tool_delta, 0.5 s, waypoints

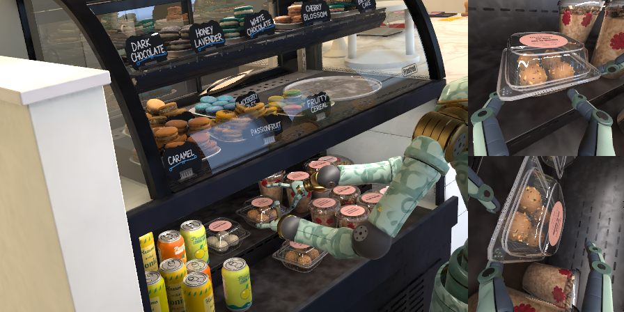R 59 691 1532, -87 43 24, -43 -90 6, 83, tips 0 -51 95, 0 49 97. L 36 732 1471, -29 31 91, 96 3 29, 62, tips 0 30 97, 0 -42 95. Camera 1342, -3 33 94, 99 10 0

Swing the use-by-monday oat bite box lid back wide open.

R508503505499500501498t500503502 L502524510499500500499t500500500i500526501
